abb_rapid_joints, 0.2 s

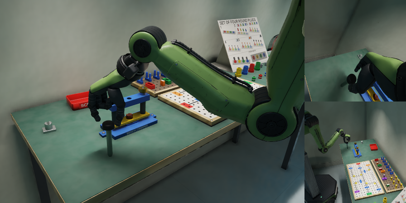R joints 3 2 117 -84 3, 478 -169 874, -1 0 -100, 100 -5 -1, 27, tips 15 18 124, 15 76 125, 6 44 71, -10 40 64. Torso joints 748. Base. Camera 208 303 1174, 28 -86 -42, -95 -32 2
MoveAbsJ [2.7,2.1,117.4,-83.7,3.2], vmax, fine, tool0;
g_MoveTo 27.0;
Set_thumb [15.2,17.9,124.0];
Set_index [14.8,75.7,125.4];
Set_middle [6.2,43.9,70.6];
Set_ring [-10.1,39.8,63.7];
Set_torso [748.0];
Set_base [0.0,0.0,0.0];

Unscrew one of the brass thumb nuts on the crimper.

MoveAbsJ [4.2,3.9,118.5,-86.6,6.2], vmax, fine, tool0;
g_MoveTo 27.3;
Set_thumb [14.8,18.0,124.0];
Set_index [14.9,75.8,125.4];
Set_middle [6.2,43.8,73.4];
Set_ring [-10.1,39.8,65.7];
